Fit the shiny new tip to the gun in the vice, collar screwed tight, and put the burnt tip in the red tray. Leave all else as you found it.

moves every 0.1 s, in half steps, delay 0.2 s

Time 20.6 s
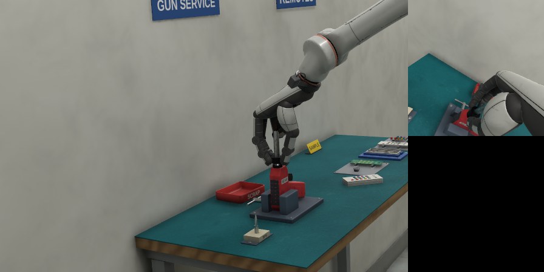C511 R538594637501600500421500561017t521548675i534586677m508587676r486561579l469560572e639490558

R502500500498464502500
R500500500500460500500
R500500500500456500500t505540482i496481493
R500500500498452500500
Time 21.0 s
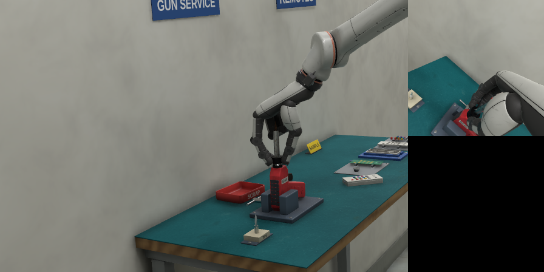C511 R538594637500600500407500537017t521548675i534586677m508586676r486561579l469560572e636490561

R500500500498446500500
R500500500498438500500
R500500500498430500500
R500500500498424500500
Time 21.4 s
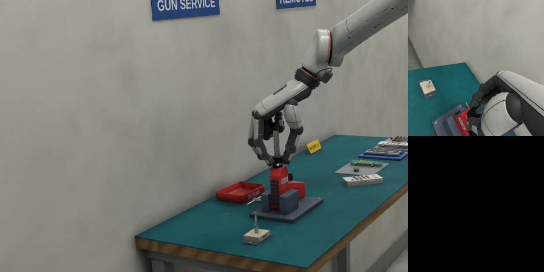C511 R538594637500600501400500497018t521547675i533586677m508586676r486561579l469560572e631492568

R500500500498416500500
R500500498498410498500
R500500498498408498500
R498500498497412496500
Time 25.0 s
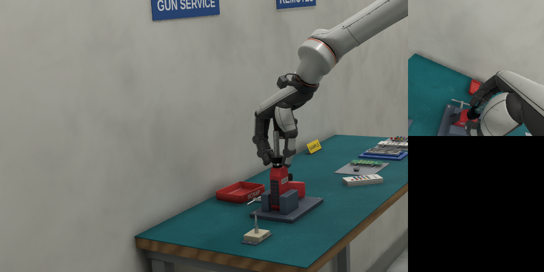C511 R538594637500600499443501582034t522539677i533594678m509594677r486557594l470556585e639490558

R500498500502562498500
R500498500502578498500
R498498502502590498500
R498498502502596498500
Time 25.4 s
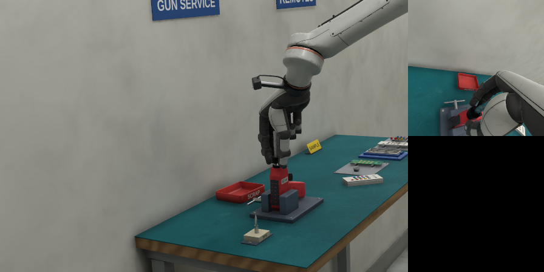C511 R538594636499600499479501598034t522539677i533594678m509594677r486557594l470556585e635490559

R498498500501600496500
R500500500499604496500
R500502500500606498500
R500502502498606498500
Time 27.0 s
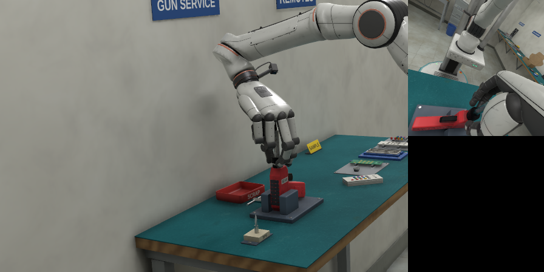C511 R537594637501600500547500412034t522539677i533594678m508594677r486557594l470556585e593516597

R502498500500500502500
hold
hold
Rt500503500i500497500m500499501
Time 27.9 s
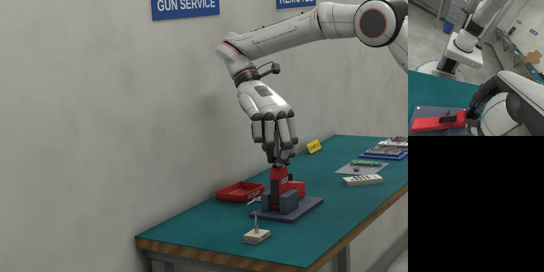C511 R537594637500600500547500412025t522543677i533588678m508589678r486557594l470556585e594515597

R502498500500472500500t502525492i498489496m500490495r500500496l501500496
R502498500500452500500t503529490i498486496m500488495r500500496
R502498498500430500500i498487495r500500496l501501496
R502498498500410498500t502529490i498485495m499487495r500500496
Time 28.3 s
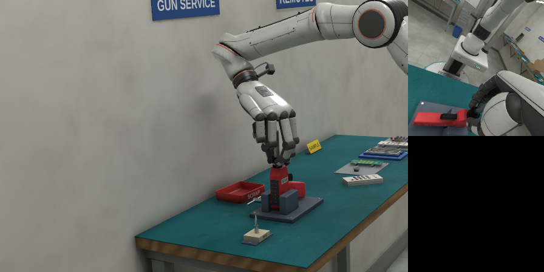C511 R537594637499600500560500420019t522546676i533587678m509587677r486557591l470556582e593516596

R502496498502398498500r500500496l501501497
R504496497502394498500r500501496l500501497
R504496497502394500500t501528490m500489495r500501496l500501497
R504496499502394500500t501526491i498488496m500491496r499501496l500501497
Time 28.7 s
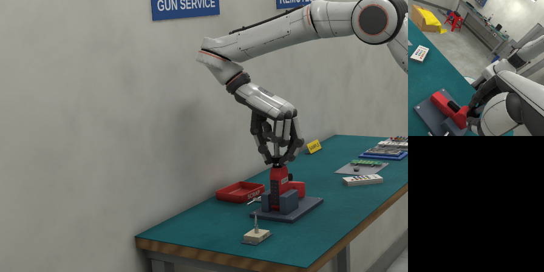C511 R537594637499600499599501487018t522546676i533586677m508585677r486557586l470557577e591511585

R504496499502392500500t501524492i498489497m500492497r499501496l500501497
R504498499502396500500t500523492l500501497
R504498499502394500500t500522493i498490497m500493497r500502498
R504498499502394502500t500521493r500502498l500501499
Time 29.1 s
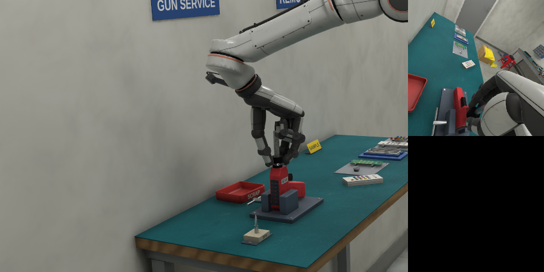C511 R537594637500600499584501555019t523546676i533586678m508586677r486558582l469558574e600502576

R504498499500398502500t500520494i499491497m501494498
R504498499500402502500t500519494r499502499
R504498499501406504500t500518494i499492497
R504500499501410504500m500494498
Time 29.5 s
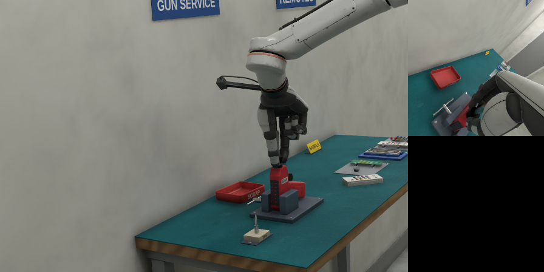C511 R537594637502600499511501599019t522546676i534586678m509586677r486560580l469560572e625492564

R504500499501422504500t499517495
R504500499499434504500t499518494m499494497
R504500499499448504500t500521493i498489497m499492496
R504500499499456504500t500522493m499491496
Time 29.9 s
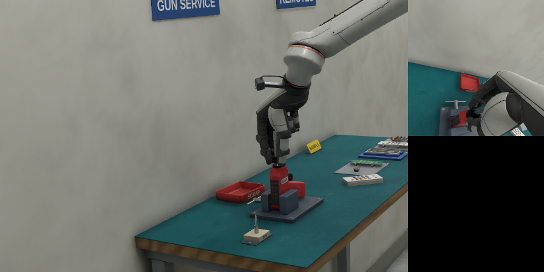C511 R537594637502600500452501588019t522546676i534586678m509587678r485561580l469560572e637490559

R502500500499462504500t501525492i498487496m500489496
R502500502498468502500i498486495
R502500502498468502500
R502500500498468502500t501524492i498488496m500490496
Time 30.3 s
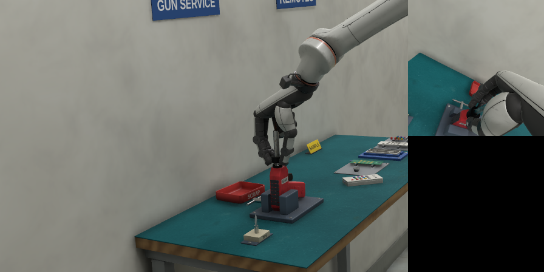C511 R538594637501600501428500570018t522547676i534586678m509587677r485561580l469560572e639490558

R502500500498468502500t501523492
R502500500498468500500t501521493i498489496m499491496
R502500500498464500500
R502500500498462502500t501520494i498490497
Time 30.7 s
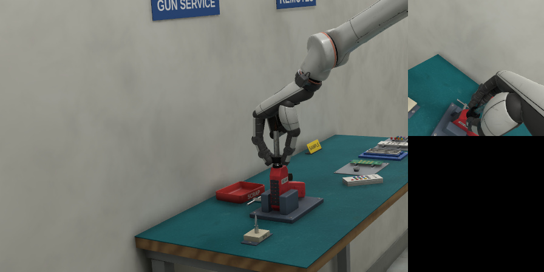C511 R538594637501600501413500549019t522547676i534586678m509587677r485561580l469560572e638490559

R502500500498458502500t501521493
R502498500498452500500t501523493i497489497
R500498500498444500500
R500500500498438500500
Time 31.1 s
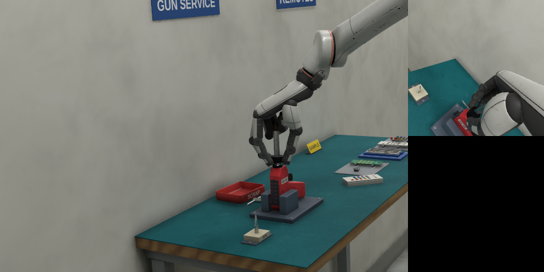C511 R538594637500600501402500519019t522547676i534586678m508587677r485561580l469560572e634491564

R502500500498430500500t501522493
R500500500498422500500t501520493i499490496m501492497
R500500500498418498500t501519494i499490497
R500500500498414498500i499491497m500493498
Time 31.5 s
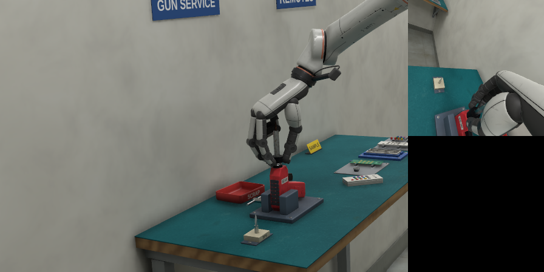C511 R538594637499600501405499468019t521546676i533586678m508586677r485561580l469560572e626493575

R502498500498412498500
R502500500498412498500t501520494
R500500500498426498500
R500498498497444496500t501518494i498492497m500494497
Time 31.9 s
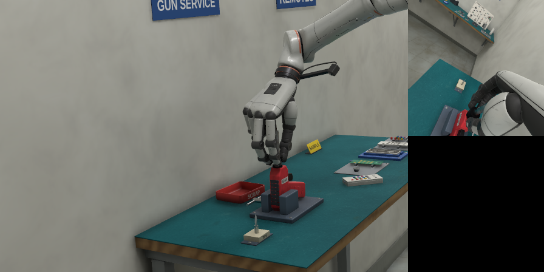C511 R537594637498600501445500417019t521546676i534585678m508586678r485561580l469560572e614501590

R500500498499468496500
Rt501517495
R502498498t501520494i498491497m500494498
Rt501525492i498488496m500491497
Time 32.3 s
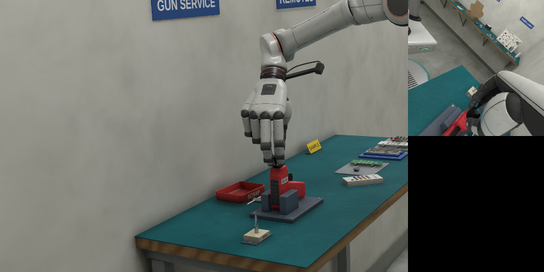C511 R537594637499600500469499405019t522546676i534586677m508586677r485561580l469560572e609505594

Rt501520494i499491497m500493497
Rt500507498i500497499m500498499
Rt500499500i500501500m500501500
R502498498500504498500t500499500i500502500m500502500
R502498500500510498500t500498500i499502500m500502500
R504500499502530500500t500499500i500503500m500503500
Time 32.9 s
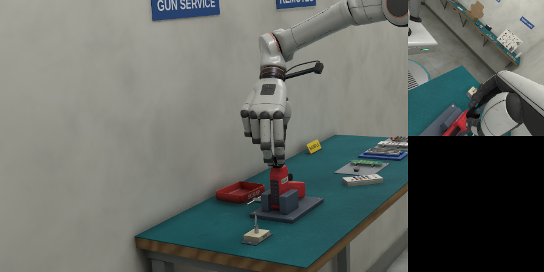C511 R537594637499600499468499405022t522544677i534586678m508587677r485561580l469560572e608505594

R504500499502552500500t500496500i500505500m500505500r500499502l500499502
R504498497502572500500t500496500i500505500m500505500r500500505l500500504
R502498498502584502500r500498505l500498505
R504496499502590502500i500502501r500497509l502497508
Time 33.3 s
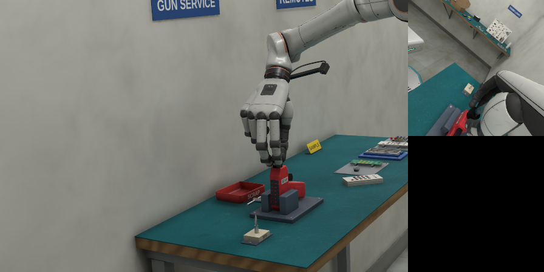C511 R537594637501600499443500418029t522541677i534591678m509591677r485560581l468559573e615500589

R504496499502588502500m500501501
R504498497504584501500i500501500r500501505l501500504
R504498497504578501500r500500503l500500503
R502496498504572501500r500500503
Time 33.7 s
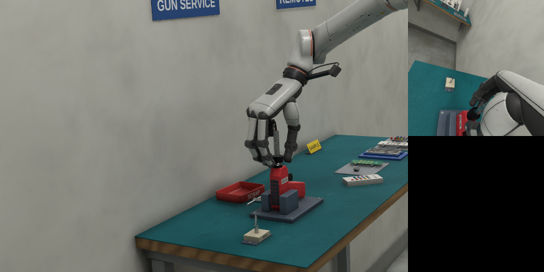C511 R537594637501600498405501470034t522538677i534594678m509594678r486557590l470556582e627493574

R502498500504564501500r500499502
R502498500504554501500r500499502l501499501
R502498500504548501500
R502496498504542499500
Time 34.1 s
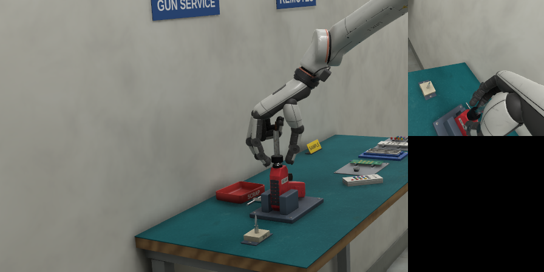C511 R538594637500600498402501521035t522538677i534594678m509594678r486558593l469556584e634491563

R502498498504540499500
R500498500502538500500
R500498500502534500500
R500498500504530499500
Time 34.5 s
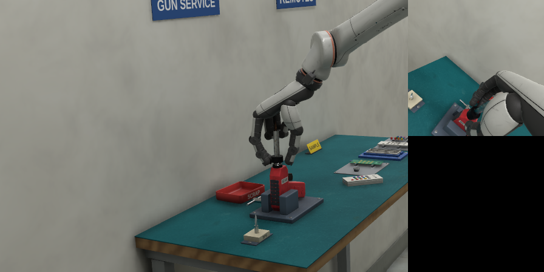C511 R538594637500600499414501552035t522538677i534594678m509594678r486557594l470555585e638490559

R502498500502532500500
R500498500502532500500
R500498500502534500500
R500498500502538498500
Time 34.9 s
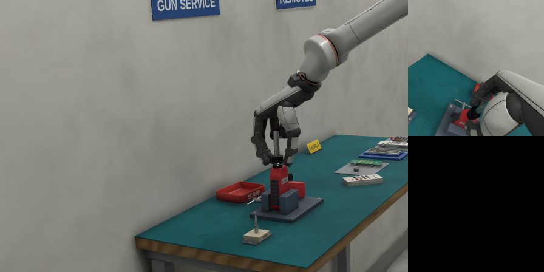C511 R538594637499600499430500571035t522538677i534594678m509594678r486557594l470555585e639490558

R500498500502544498500
R500498500502552498500
R500498500502562498500
R500498500502576498500
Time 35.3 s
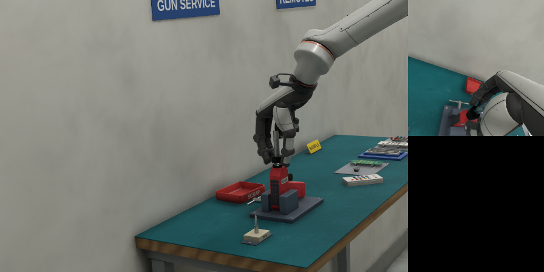C511 R538594637499600499451500587035t522538677i534594678m509594678r486557594l470555585e638490558

R500498500502590498500t500501500
R498500500500596498500
R498500500500600498500
R500502500499602496500
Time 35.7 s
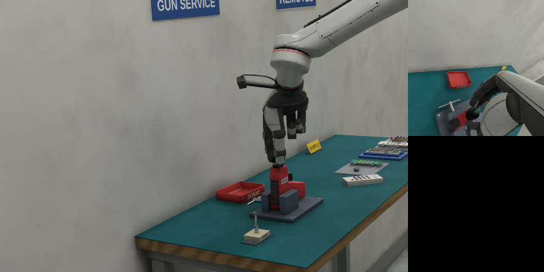C511 R538593637499600500514500599034t522539677i534594678m509594678r486557594l470555585e624492564

R500502500497604496500
R500502500498606498500
R502502500498608498500
R502504498496606499500
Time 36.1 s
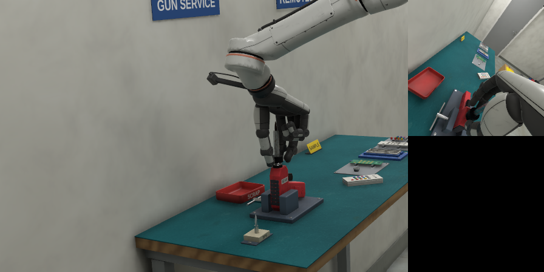C511 R537593637499600501580501560034t522539677i534594678m509594678r486557594l470555585e603501574

R502504500496608499500
R502502500496608501500
R502502500496606501500
R502500500496600501500
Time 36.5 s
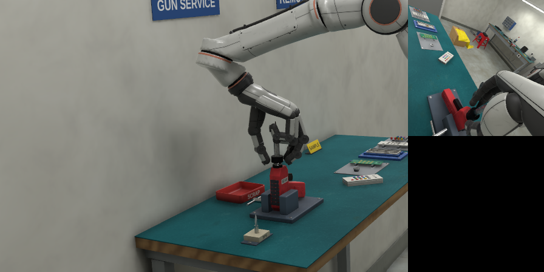C511 R537594637500600501599500483034t522539677i534594678m509594678r486557594l470555585e591512587

R502500500498594502500
R502498500498576502500
R502498500496552503500
R502498500499528504500
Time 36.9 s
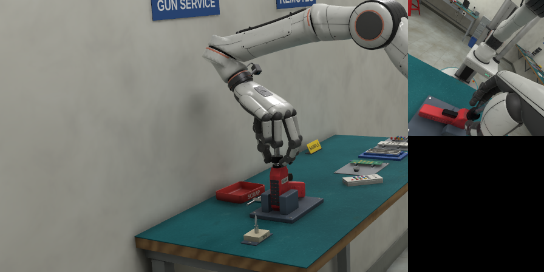C511 R537594637501600501562500421034t522539677i534594678m509594678r486557594l470555585e592516596

R502498498499510504500
hold
hold
Rt499502500i500499500m500497500
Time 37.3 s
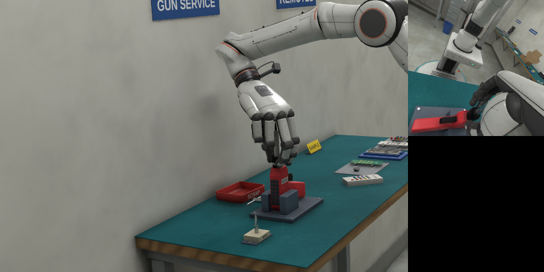C511 R537594637500600500546500411034t522539677i534594678m509594678r486557594l470555585e594515597

R502498500500498500500t499505500i500496500m500494500
hold
Rt500504500i500496500m500494499
R502498500500498502500t500499500i500496500
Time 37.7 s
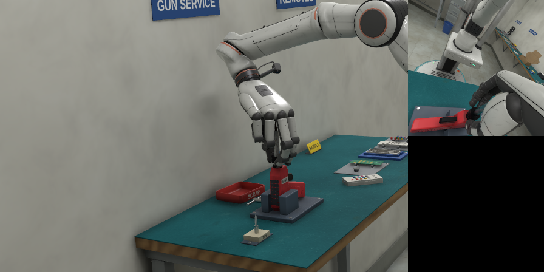C511 R537594637500600500547500412026t521543677i534591678m509589678r486557594l470555585e594515597

Ri500496500m500499500
R502498500500496500500t501506499i500499500m500497499r500500499
R500498500500490500500t502518495i499494498m500492497r500501496l500501497
R500498500500474500500t503528491i498490496m500487494r500500496l501501496
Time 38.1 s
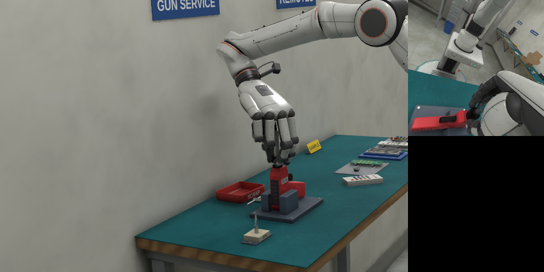C511 R537594637500600500548500412024t521542677i534588678m509588678r486557594l470555585e594515597

R502498498500452500500t501520494i498491497m500489496r500500496
R502498498502428500500t501522493i498490497m500488495r500500496l501501496
R502498498502408500500t501524492i498489496m499487494r500500496
R502498498502398498500t501528491i498487496m499486494r500501496l501501497
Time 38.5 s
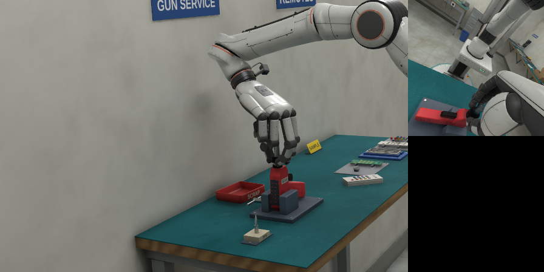C511 R537594637499600500575501434020t522546676i533587677m509586678r486557589l470556580e591515594

R502498500502394498500t501529490m499485494r500501496l500501497
R504496499502394498500r500501496l500501497
R504496499502392500500r500501496l500501497
R504498499502394500500t501527490m500487494r500501496l500501497
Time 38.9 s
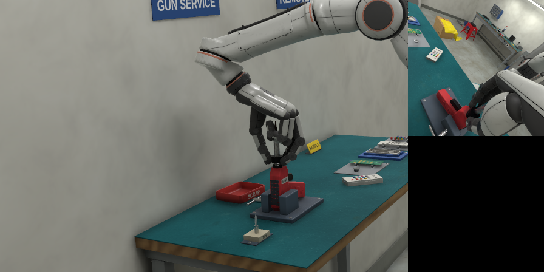C511 R537594637499600499600501507019t522546676i533586677m508585678r486558584l470558576e594508582

R504498499502396500500t500526491i499489496l500501497
R502498502502396500500t500525492m500489495r499502498
R502498502502396502500t500524492i498490497
R504498499502398502500t500524492i498491497r499502499
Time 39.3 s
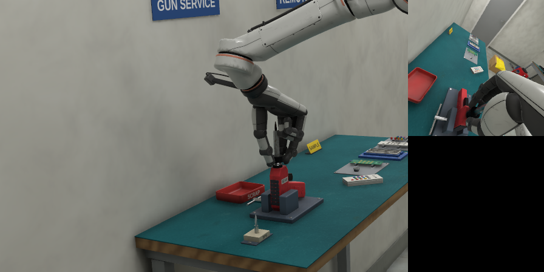C511 R537594637500600499564500577019t522546676i534586677m508585678r486559580l469559573e610497570

R504498499500402502500t501523492i498492497
R504498501500406502500
R504498501501408504500
R504498499501422504500t500525492i498490497
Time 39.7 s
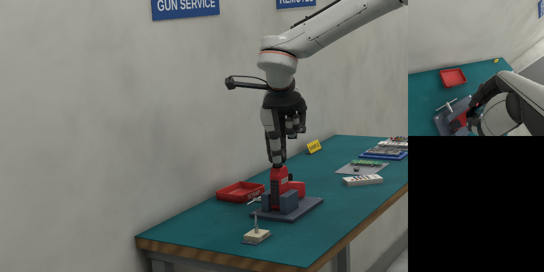C511 R537594637502600499493501600019t522546676i533586677m508585677r486561580l469559572e630491562

R502500500499438504500t501527490i498488496m500487494
R502500500499450504500t500528490i498487496m500486494
R502498500499458504500t501528490
R502500500498462502500
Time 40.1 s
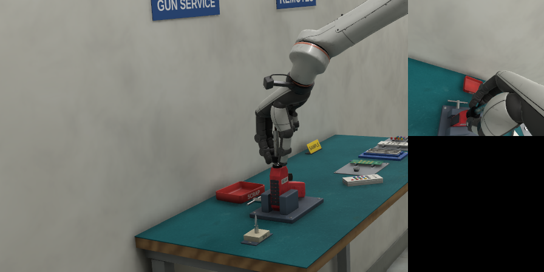C511 R538594637501600500444501583019t522547676i533587677m508586678r486561580l469559572e638490558

R502500500500466502500
R502500500500468502500
R500500500498468502500
R500500500498468500500t501526491i498488496
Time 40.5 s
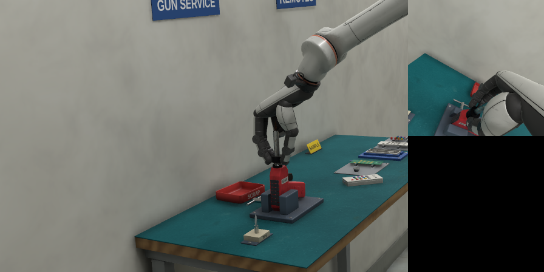C511 R538594637500600501424500565019t521547676i534587677m508586678r486561580l469559572e639490558

R500500500498468500500
R500500500498464500500
R500500500500460502500
R500500498500456502500
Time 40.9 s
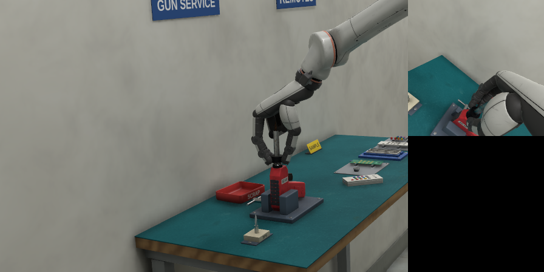C511 R538594637500600500410500544019t521546676i534586677m508586678r486561580l469559572e637490560

R500500498498452500500
R500500500498444500500t501525492i498489497m500487495
R500500500498438500500
R500500498498430500500
